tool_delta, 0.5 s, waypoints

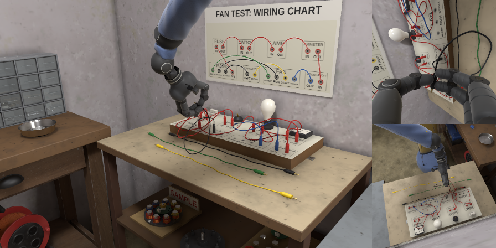R 40 333 1186, 46 72 52, -65 67 -35, 2, tips 0 -13 159, 15 12 159, -15 12 160. Base. Camera 496, -1 32 95, 100 4 0

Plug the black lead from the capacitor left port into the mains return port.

R432492518530505430498t500516489i500488494m500486492 B500500500
